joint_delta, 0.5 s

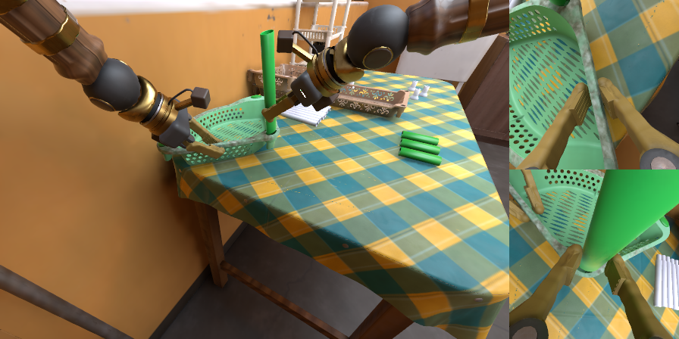R joints 79 50 79 102 -136 -30 32, 583 -168 120, 63 41 -66, 65 -74 17, 30. L joints 100 -9 12 65 67 -30 37, 576 -35 47, 20 -66 -73, -97 -3 -23, 8. Torso joints 375. Camera 172 -21 296, 77 -19 -61, -24 -97 0

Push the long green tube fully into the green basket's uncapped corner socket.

R513497475480579541467470 L496497493492496490518492
